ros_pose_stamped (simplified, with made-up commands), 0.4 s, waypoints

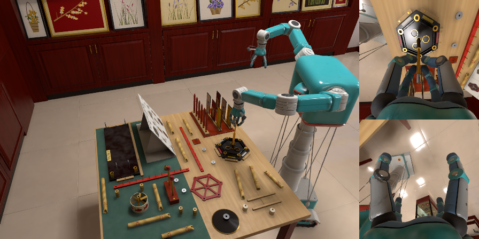R 313 -405 347, 0 0 -100, -81 -58 0, 126, tips 0 -73 123, 72 0 123, 0 72 123, -72 0 123. L 515 187 212, 1 0 -100, 46 89 0, 16, tips 0 15 123, 15 0 123, 0 -15 123, -15 0 123. Base. Camera 729 1470 1178, 8 -80 -59, -100 -9 -2
right_pose: {position: {x: 0.3127, y: -0.4053, z: 0.3469}, orientation: {x: -0.890, y: 0.456, z: 0.001, w: 0.000}}
right_gripper: {position: 0.1261}
right_thumb: {thumb_x: 0.0000, thumb_y: -0.0726, thumb_z: 0.1232}
right_index: {index_x: 0.0724, index_y: 0.0000, index_z: 0.1233}
right_middle: {middle_x: 0.0000, middle_y: 0.0724, middle_z: 0.1233}
right_ring: {ring_x: -0.0724, ring_y: 0.0000, ring_z: 0.1233}
left_pose: {position: {x: 0.5151, y: 0.1869, z: 0.2120}, orientation: {x: 0.237, y: 0.971, z: -0.002, w: 0.004}}
left_gripper: {position: 0.0160}
left_thumb: {thumb_x: 0.0000, thumb_y: 0.0148, thumb_z: 0.1228}
left_index: {index_x: 0.0146, index_y: 0.0000, index_z: 0.1231}
left_middle: {middle_x: 0.0000, middle_y: -0.0146, middle_z: 0.1233}
left_ring: {ring_x: -0.0146, ring_y: 0.0000, ring_z: 0.1233}
base: {forward: 0.0000, left: 0.0000, turn_left: 0.000}

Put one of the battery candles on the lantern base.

right_pose: {position: {x: 0.3128, y: -0.4053, z: 0.3467}, orientation: {x: -0.890, y: 0.456, z: 0.001, w: 0.000}}
right_index: {index_x: 0.0723, index_y: 0.0000, index_z: 0.1233}
right_ring: {ring_x: -0.0723, ring_y: 0.0000, ring_z: 0.1233}
left_pose: {position: {x: 0.5149, y: 0.1869, z: 0.2118}, orientation: {x: -0.163, y: 0.987, z: -0.003, w: 0.002}}
left_gripper: {position: 0.0040}
left_thumb: {thumb_x: 0.0000, thumb_y: 0.0090, thumb_z: 0.1238}
left_index: {index_x: 0.0074, index_y: 0.0000, index_z: 0.1233}
left_middle: {middle_x: 0.0000, middle_y: -0.0070, middle_z: 0.1235}
left_ring: {ring_x: -0.0069, ring_y: 0.0000, ring_z: 0.1235}
base: {forward: 0.0001, left: 0.0000, turn_left: 0.000}
